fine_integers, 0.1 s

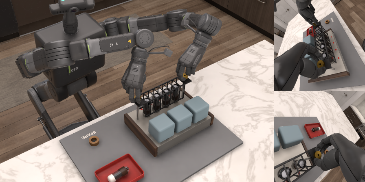R 529 -11 187, 0 1 -100, 51 -86 0, 17, tips 14 30 124, 24 62 126, 6 62 125, -10 42 57, -22 41 52. L 551 217 187, 0 0 -100, -11 99 0, 17, tips 17 -30 125, 24 -61 125, 6 -62 126, -10 -41 57, -21 -41 52. Base. Camera 1252 -612 1076, -57 47 -67, 64 77 -1
52889,-1129,18716,-30268,-8213,-74,1718,1399,2990,12397,2387,6217,12565,606,6199,12489,-988,4166,5664,-2153,4109,5161,55117,21694,18745,1799,-31335,58,1672,1667,-2992,12455,2363,-6122,12516,624,-6205,12588,-953,-4116,5686,-2145,-4077,5217,0,0,0

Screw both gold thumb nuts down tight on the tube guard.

52920,-1091,18790,-30233,-8629,29,1781,1399,2890,12397,2387,6317,12565,606,6299,12489,-967,4151,5818,-2132,4056,5303,55221,21627,18692,2074,-31337,-56,1727,1667,-2892,12455,2363,-6222,12516,624,-6305,12588,-953,-4015,5791,-2145,-3976,5321,0,2,1
